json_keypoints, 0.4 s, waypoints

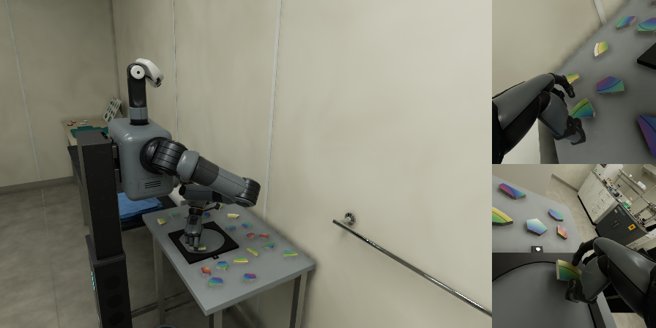R 236 -71 32, 0 -1 -100, -64 -77 1, 14, tips 16 25 109, 26 65 109, 6 45 64, -14 43 57. L 410 286 29, 0 1 -100, -99 11 0, 28, tips 17 -16 108, 27 -77 109, 6 -44 75, -13 -40 66. Base. Camera -241 -1179 854, 51 79 -34, 85 -53 4
{"right": {"points": [235.8, -69.8, 152.4, 246.7, -58.1, 32.2, 224.8, -84.1, 32.5], "thumb": [15.8, 24.7, 108.8], "index": [25.6, 65.3, 109.5], "middle": [5.6, 45.1, 63.6], "ring": [-13.6, 43.0, 56.6]}, "left": {"points": [410.4, 285.2, 148.7, 386.6, 288.5, 28.7, 434.0, 283.3, 28.6], "thumb": [17.4, -16.1, 107.7], "index": [26.7, -76.5, 109.1], "middle": [5.6, -43.9, 75.0], "ring": [-13.1, -39.8, 66.5]}, "base": [0.0, 0.0, 0.000]}

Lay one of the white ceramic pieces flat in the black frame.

{"right": {"points": [235.7, -69.7, 152.6, 242.1, -63.4, 32.5, 229.3, -78.7, 32.7], "thumb": [20.8, 44.0, 99.6], "index": [24.6, 47.8, 100.0], "middle": [5.6, 44.7, 63.6], "ring": [-13.5, 43.1, 56.7]}, "left": {"points": [414.2, 286.5, 138.7, 390.2, 289.8, 18.7, 437.9, 284.5, 18.7], "thumb": [17.5, -15.8, 107.7], "index": [26.5, -76.7, 109.2], "middle": [5.6, -43.9, 75.1], "ring": [-13.2, -39.8, 66.6]}}
